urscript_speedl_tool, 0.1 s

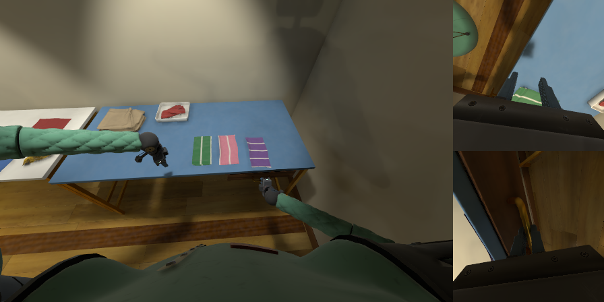R 245 941 473, -5 61 79, 5 79 -61, 12. L -347 709 476, -1 99 17, -39 -16 91, 44. Base. Camera 1668, 0 79 61, 100 0 0

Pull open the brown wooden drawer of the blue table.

speedl(in_tool([0.001, 0.028, -0.039, 0.00, 0.00, 0.00]), a=5) # right
rq_move(242) # right
speedl(in_tool([0.000, 0.000, 0.000, 0.00, 0.00, 0.00]), a=5) # left
rq_move(153) # left
set_base([0.000, 0.000, 0.00])
